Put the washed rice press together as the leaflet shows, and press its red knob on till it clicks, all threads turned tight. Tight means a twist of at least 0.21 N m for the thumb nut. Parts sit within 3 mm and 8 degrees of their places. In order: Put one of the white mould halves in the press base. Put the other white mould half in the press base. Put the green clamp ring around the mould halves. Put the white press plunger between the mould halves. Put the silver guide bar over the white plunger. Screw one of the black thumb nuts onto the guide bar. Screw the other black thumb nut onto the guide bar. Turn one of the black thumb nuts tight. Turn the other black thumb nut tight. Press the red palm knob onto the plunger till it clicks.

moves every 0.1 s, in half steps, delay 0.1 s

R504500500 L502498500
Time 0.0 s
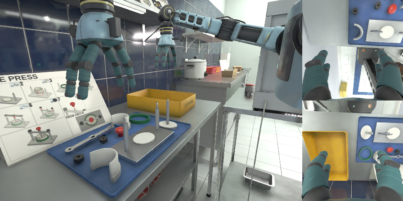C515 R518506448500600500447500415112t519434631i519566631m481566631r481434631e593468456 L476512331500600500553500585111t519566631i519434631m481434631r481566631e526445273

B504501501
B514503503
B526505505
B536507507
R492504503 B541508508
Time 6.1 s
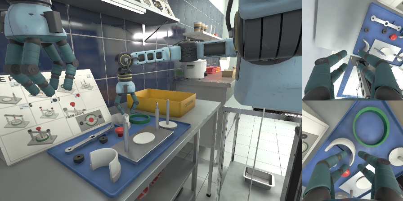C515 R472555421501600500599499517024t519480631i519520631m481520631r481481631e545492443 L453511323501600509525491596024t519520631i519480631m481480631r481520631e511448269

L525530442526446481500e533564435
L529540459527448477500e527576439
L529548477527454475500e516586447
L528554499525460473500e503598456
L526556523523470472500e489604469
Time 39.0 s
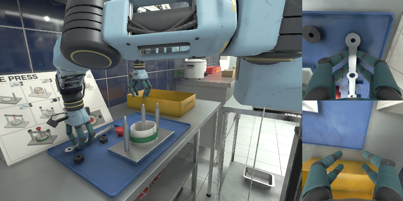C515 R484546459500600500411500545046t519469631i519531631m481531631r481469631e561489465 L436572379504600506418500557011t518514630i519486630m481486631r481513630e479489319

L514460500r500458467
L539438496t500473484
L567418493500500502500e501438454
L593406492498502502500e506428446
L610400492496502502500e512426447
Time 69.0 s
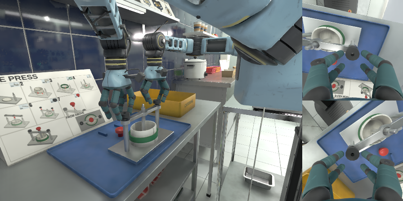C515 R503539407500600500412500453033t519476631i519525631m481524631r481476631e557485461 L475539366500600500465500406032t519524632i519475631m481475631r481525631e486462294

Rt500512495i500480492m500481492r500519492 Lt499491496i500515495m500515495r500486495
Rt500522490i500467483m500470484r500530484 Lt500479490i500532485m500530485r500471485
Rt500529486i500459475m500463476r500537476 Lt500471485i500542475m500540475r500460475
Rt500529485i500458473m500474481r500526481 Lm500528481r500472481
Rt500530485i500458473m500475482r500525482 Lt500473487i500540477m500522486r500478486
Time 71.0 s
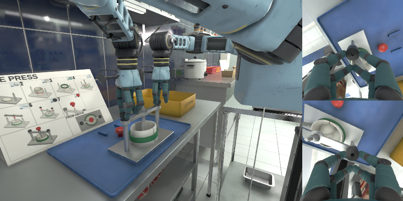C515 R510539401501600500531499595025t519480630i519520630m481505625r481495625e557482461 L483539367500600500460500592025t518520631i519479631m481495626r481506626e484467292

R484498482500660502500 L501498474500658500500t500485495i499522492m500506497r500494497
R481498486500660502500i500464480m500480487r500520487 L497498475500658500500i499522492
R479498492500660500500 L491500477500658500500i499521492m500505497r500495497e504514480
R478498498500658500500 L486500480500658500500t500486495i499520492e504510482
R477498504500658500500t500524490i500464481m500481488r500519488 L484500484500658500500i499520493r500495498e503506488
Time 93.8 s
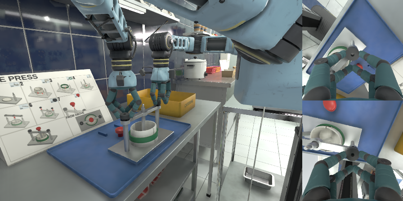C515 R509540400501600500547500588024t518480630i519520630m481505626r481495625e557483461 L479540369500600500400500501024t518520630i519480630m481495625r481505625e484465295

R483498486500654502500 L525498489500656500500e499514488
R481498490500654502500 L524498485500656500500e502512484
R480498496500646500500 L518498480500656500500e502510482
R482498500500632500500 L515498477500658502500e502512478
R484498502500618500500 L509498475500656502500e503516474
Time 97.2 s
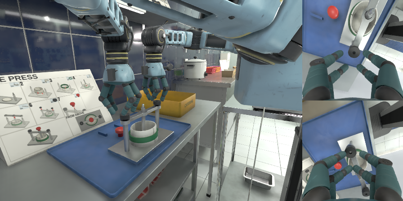C515 R504535399500600500562500422029t518478630i519523631m481508626r481493625e554478457 L477535363500600500596500474049t519534631i519468631m481478629r481522629e485472286

R609518464500458500500t500500501m500512504r500488504 L456514622502534500500m500491501r500509501e474496624
R609548462500458498500i500501501m500510504r500490504 L459556614502532502500m500495501r500505501
R603562463500462498500t500499500i500501500m500507502 L465590597502528502500
R584558469500468498500t500499500r500496501 L471614579504522502500
R563544477498476500500 L475620566504520502500r500501500
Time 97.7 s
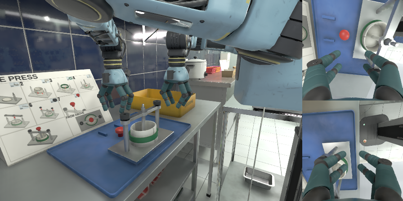C515 R524541391499600501581501441029t518478631i519523631m481521631r481479631e557478460 L468542385501600499589498454055t518536631i519465631m481465631r481535631e480472309

R538526486r500498500 L482604550504514502500
L488580535502510502500
L494548519502506502500
hold
hold
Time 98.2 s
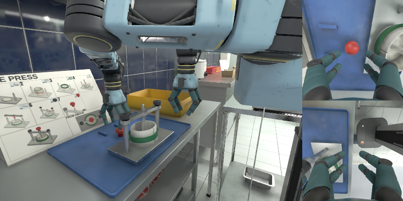C515 R530545389499600500585500448030t518477631i519523631m481522631r481477631e557481460 L465560394501600499584499446055t518536631i519465631m481464631r481536631e479482322

hold
hold
L502514500
L502528500502498502500
L502540500
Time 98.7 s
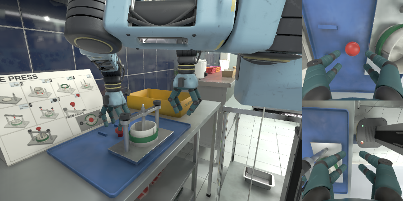C515 R530545389499600500585500448030t518477631i519523631m481522631r481477631e557481460 L465561394500600500584500446055t518536631i519465631m481464631r481536631e479483322

L502540498t500494500i500506500m500506500r500494500
L502532498500500500500t500488500i500512500m500512500r500488500
L502522498t500488500i500512500m500512500r500488500
L502512500t500489500i500512500m500512500r500488500
L502506500t500492498i500513497m500513497r500487497
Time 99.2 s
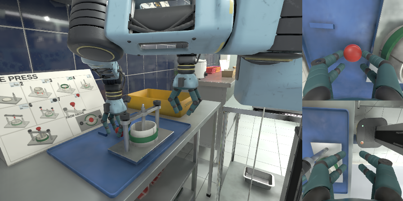C515 R530545389499600500585500448030t518477631i519523631m481522631r481477631e557481460 L465568394500600500585500447036t518526631i519473631m481475631r481526631e479486323

R502500500 Lt500480492i500531487m500528487r500472487
Lt500470485i500546473m500539475r500461475
Lt500469485i500546472r500468478
Lt500466484i500548470m500525483r500475483
hold
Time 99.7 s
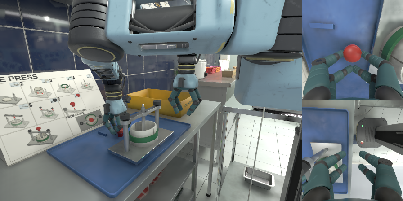C515 R530545389499600500585500448030t518477631i519523631m481522631r481477631e557481460 L465568394500600501585500447033t518524630i519475631m481495624r481505624e479487323

L502498498
L502484498
L506462497e501474494
L521428488t500468485m500524483
L541400478
L556380470t500468486i500547472r500477484
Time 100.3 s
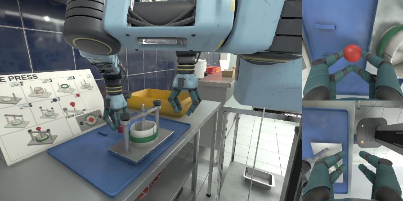C515 R530545389499600499585500448030t518477631i519523631m481522631r481477631e557481460 L466561393500600501585501447033t518524630i519475631m481495625r481505625e479483322

L562370467
L566366463
L569368461t501469486m500523484
L577382458e517442456
L581406455t501470487i500546473m500522485r500478485
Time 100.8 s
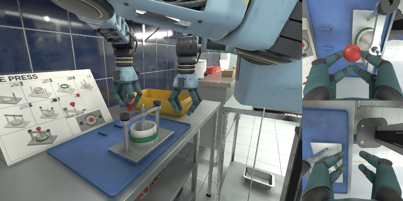C515 R530545389499600499585500448030t518477631i519523631m481522631r481477631e557481460 L480533385499600501585502447033t519524630i519474631m481495625r481505625e481469309

L571452462
L551492472
L528510485
L515510494
Lt499470487
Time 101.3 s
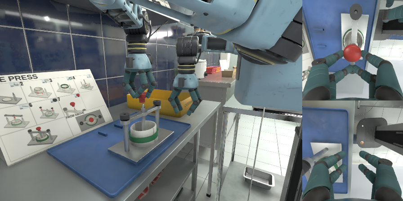C515 R530545389499600500585500448030t518477631i519523631m481522631r481477631e557481460 L490529380499600500585501447033t519524630i519474631m481495625r481505625e482466304

hold
Lr500478486
hold
L502502498
L504504498498500504500
L504508498495500506500t500471488i500545474m500521486
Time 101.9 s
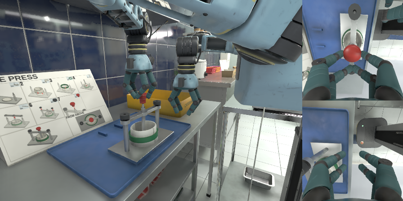C515 R530545389499600500585500448030t518477631i519523631m481522631r481477631e557481460 L490529380500600500585500447033t518524630i519474631m481495625r481505625e482466304

L506510499
L504510500
L504510500r500479486
L502508500
hold
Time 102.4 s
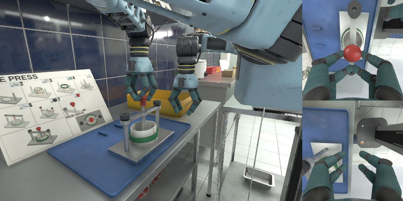C515 R530545389499600500585500448030t518477631i519523631m481522631r481477631e557481460 L490531380498600498585501447033t518524630i519474631m481495625r481505625e482466306

L502502498
hold
Li500544475m500520487r500480487
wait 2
L502504500
L502508500
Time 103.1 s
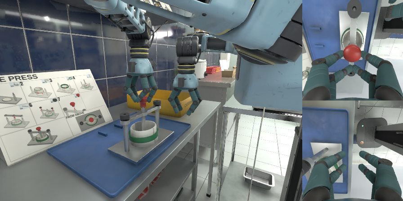C515 R530545389499600500585500448030t518477631i519523631m481522631r481477631e557481460 L490532380498600498585501447033t518524630i519474631m481495625r481505625e482466306

L502512500
L502514498
L502518498
L502522498
hold
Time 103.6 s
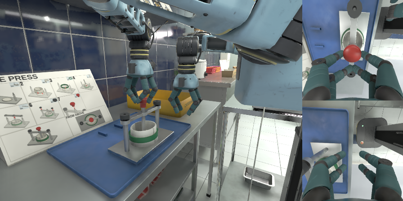C515 R531545389499600500585500448030t518477631i519523631m481522631r481477631e557481460 L490533380497600499585502447033t518524630i519474631m481495625r481505625e482467305

hold
hold
R500486502t500493500i500507500m500507500r500493500 L502508500t501477491i500536484m500516490r500484490
R502470502t500485500i500515500m500516500r500485500 L502500500t500492498i500513497m500506497r500494497
R503448510 L502498500t500501500i500499500m500499500r500501500
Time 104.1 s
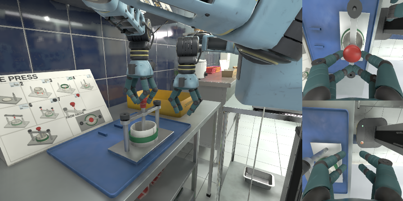C515 R531545389499600500585500448032t518476631i519524631m481523631r481476631e557481460 L490533380498600500585502447033t518524630i519474631m481495625r481505625e482467305

R508436517m500510500 L502494500498500502500t500503500i500497500m500497500r500503500
R511440523r500496500 L502480498t500504500i500495500m500496500r500505500
R513454526 L502462498t500502500i500498500m500490502r500510502
R510474519 L503436490t500508501i500492500m500481504r500519504
L501420476t500510501i500491500m500476505r500524505e515470475
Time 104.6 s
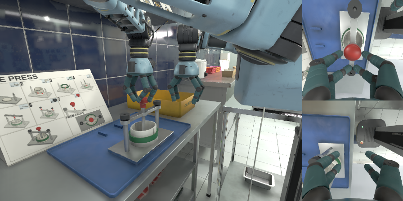C515 R532534392499600499585501448059t518462631i519537631m481537631r481463631e561476463 L490531380497600499585502447042t518528630i519470631m481490626r481511626e482466305

R504496502 L496424447i500493500m500480503r500520503
L489438418m500486502r500514502
L487454398
L486462392
L490470408m500498500r500502500
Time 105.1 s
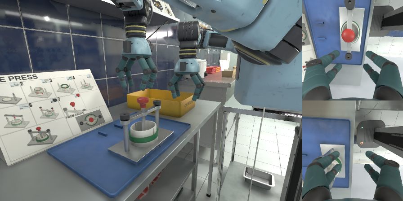C515 R532533394499600499585500448059t518462631i519538631m481538631r481463631e562476464 L489517369497600499585502447059t518538631i519462631m481464631r481536631e485463293

L492478429
L497488457m500499500
hold
hold
hold
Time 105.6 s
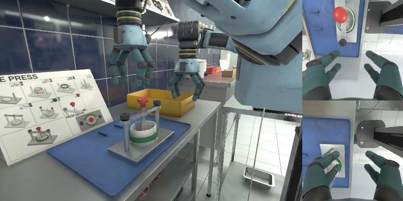C515 R532533394499600500585500448059t518462631i519538631m481538631r481463631e562476464 L486513355497600499585502447059t518538631i519462631m481463631r481538631e489467280

hold
hold
hold
hold
hold
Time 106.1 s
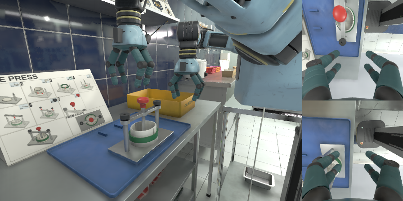C515 R532533394499600500585500448059t518462631i519538631m481538631r481463631e562476464 L486513355497600499585502447059t518538631i519462631m481462631r481538631e489467280

hold
hold
hold
hold
hold
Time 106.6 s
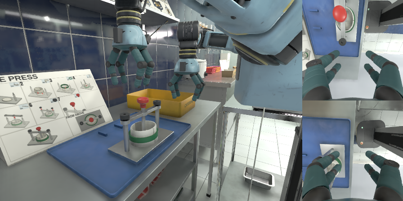C515 R532533394499600500585500448059t518462631i519538631m481538631r481463631e562476464 L486513355497600499585502447059t518538631i519462631m481462631r481538631e489467280

done
